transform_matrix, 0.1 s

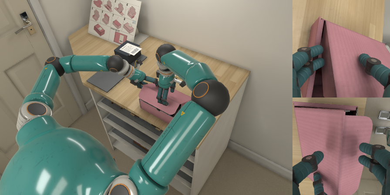R 525 -34 164, 6 3 -100, -99 -12 -6, 57, tips 0 -38 145, 12 37 146, -12 36 147. L 577 90 107, 48 -44 -76, 9 -84 54, 56, tips 0 37 145, 12 -37 147, -12 -35 146. Base. Camera -26 -443 913, 48 47 -74, 62 -78 -10
right matrix: 0.123 -0.991 0.056 0.525 -0.992 -0.121 0.033 -0.034 -0.026 -0.059 -0.998 0.164; gripper: 0.057; thumb: 0.000 -0.038 0.145; index: 0.012 0.037 0.146; middle: -0.012 0.036 0.147
left matrix: 0.872 0.085 0.482 0.577 0.325 -0.837 -0.440 0.090 0.366 0.540 -0.758 0.107; gripper: 0.056; thumb: 0.000 0.037 0.145; index: 0.012 -0.037 0.147; middle: -0.012 -0.035 0.146
base: 0.000 0.000 0.000

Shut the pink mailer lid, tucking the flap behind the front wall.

right matrix: 0.010 -0.998 0.065 0.527 -0.999 -0.008 0.032 -0.020 -0.032 -0.065 -0.997 0.151; thumb: 0.000 -0.038 0.146; middle: -0.012 0.036 0.146
left matrix: 0.873 0.087 0.479 0.577 0.324 -0.838 -0.439 0.091 0.363 0.539 -0.760 0.104; gripper: 0.058; thumb: 0.000 0.036 0.145; index: 0.012 -0.036 0.147; middle: -0.012 -0.043 0.147
